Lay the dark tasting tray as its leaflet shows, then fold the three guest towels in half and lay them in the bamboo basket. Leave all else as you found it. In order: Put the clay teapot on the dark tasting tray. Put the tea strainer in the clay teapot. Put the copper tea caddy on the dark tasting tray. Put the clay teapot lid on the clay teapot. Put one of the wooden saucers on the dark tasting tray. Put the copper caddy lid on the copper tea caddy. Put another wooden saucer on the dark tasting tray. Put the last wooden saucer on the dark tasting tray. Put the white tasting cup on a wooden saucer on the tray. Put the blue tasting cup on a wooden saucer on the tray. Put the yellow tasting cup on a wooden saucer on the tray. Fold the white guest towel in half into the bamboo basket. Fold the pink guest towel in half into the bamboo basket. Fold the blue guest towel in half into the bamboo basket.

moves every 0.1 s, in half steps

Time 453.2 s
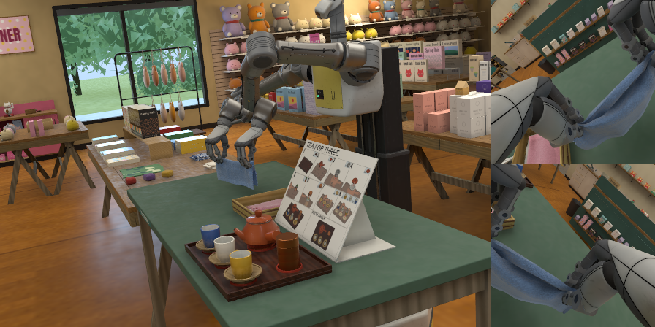C512 R458607791500600501428501431004t515529634i524548634m506550635r489551632e490552896 L487607759500600500584500554003t516465634i526447635m508445637r488448632e512499710

R502494475498472501500t505542482 L529496503500472500500t506457479e494506522
R504494474498472501500t505542482 L530496504499472498500t506457479e494508522
R503494472500472500500t505541482 L528496505499472498500t506457479
R505494472500472500500t505541482 L526496504500472500500t506457479
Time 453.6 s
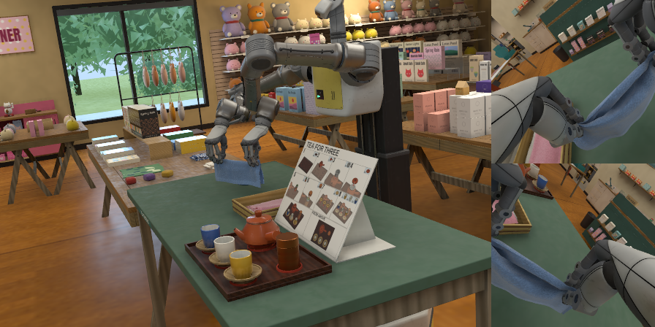C512 R458607785500600501444501417004t515529634i524548634m506550635r489551632e487549893 L493606760500600500571500571003t516465634i526448635m508445637r488448632e511500714

R505494472499472498500t505541482 L525496502500472500500t506457479
R507494471499472498500t505541482 L526496504500472500500t506457479
R507494471500472500500t505541482 L525496507500474500500t506457479
R509494470500472500500t505541482 L525496507500474500500t506457479
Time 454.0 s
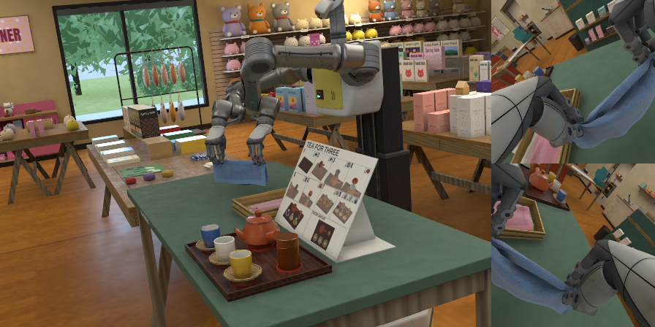C512 R459606779500600501462501407004t515529634i524548634m506550635r489551632e483546889 L498606761500600500555500583003t516465634i526448635m508445637r488448632e510503717

R514498468500472500500t505541482 L526498504500472500500t506457479
R519500464500472500500t505541482 L529500503499472498500t506457479
R521500463500472500500t505541482 L531502502499472498500t506457479
R523500462500472500500t505541482 L530502500500472500500t506457479
